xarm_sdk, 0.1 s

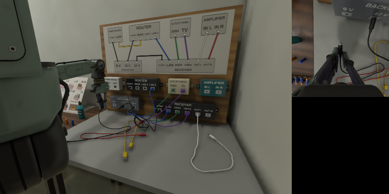R 782 308 879, 10 1 -99, 12 -99 0, 11. Base. Camera 154 -213 1130, 90 35 -25, 35 -94 -2
arm.set_servo_cartesian([782.5, 308.0, 878.6, 179.9, -6.0, 6.9])
arm.set_gripper_position(77)
base.move(0.0, 0.0, 0.0)

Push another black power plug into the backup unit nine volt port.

arm.set_servo_cartesian([825.6, 305.4, 864.7, 180.0, -7.1, 0.9])
arm.set_gripper_position(39)
base.move(0.2, 0.1, 0.0)
